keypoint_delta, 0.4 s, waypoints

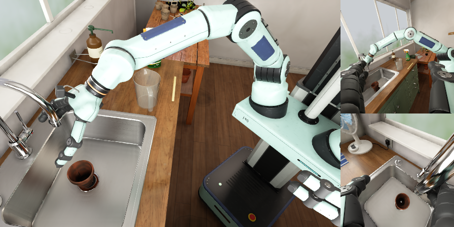R -284 488 345, -63 67 -38, -52 0 85, 139, tips 0 -82 176, 15 79 178, -15 80 178. L 317 316 187, -54 7 84, 84 13 53, 152, tips 0 92 177, 15 -91 178, -15 -91 178. Camera 1615, 6 73 68, 100 -8 0

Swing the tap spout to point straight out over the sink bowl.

R542486536501500496497500503t500501500i500501500m500500500 L500500500
